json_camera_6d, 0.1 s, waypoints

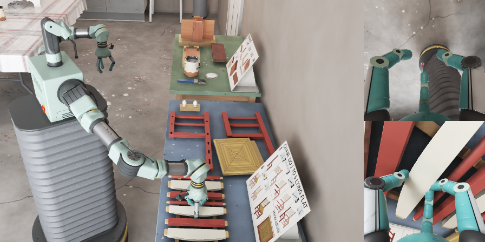R 63 390 1603, -2 83 56, 2 -56 83, 34, tips 0 -38 147, 7 16 139, -7 16 140. L -479 -324 2248, -3 83 56, 100 1 4, 53, tips 0 34 147, 30 -17 146, -30 -17 146. Base. Camera 1244, 2 -83 -56
{"right": {"position": [0.063, 0.390, 1.603], "rotation": [-0.999, -0.033, 0.008, 0.025, -0.556, 0.831], "gripper": 0.034, "thumb": [0.000, -0.038, 0.147], "index": [0.007, 0.016, 0.139], "middle": [-0.007, 0.016, 0.140]}, "left": {"position": [-0.479, -0.324, 2.248], "rotation": [-0.028, -0.560, 0.828, 0.999, 0.009, 0.040], "gripper": 0.053, "thumb": [0.000, 0.034, 0.147], "index": [0.030, -0.017, 0.146], "middle": [-0.030, -0.017, 0.146]}, "base": [0.000, 0.000, 0.000]}

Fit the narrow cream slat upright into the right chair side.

{"right": {"position": [0.068, 0.335, 1.580], "rotation": [-0.996, 0.057, 0.068, 0.025, -0.554, 0.832], "gripper": 0.019, "thumb": [0.000, -0.003, 0.131], "index": [-0.005, -0.003, 0.129], "middle": [0.005, -0.003, 0.129]}, "left": {"position": [-0.478, -0.323, 2.249], "rotation": [-0.028, -0.560, 0.828, 0.999, 0.009, 0.040], "gripper": 0.053, "thumb": [0.000, 0.035, 0.147], "index": [0.030, -0.017, 0.146], "middle": [-0.030, -0.017, 0.146]}, "base": [0.000, 0.000, 0.000]}
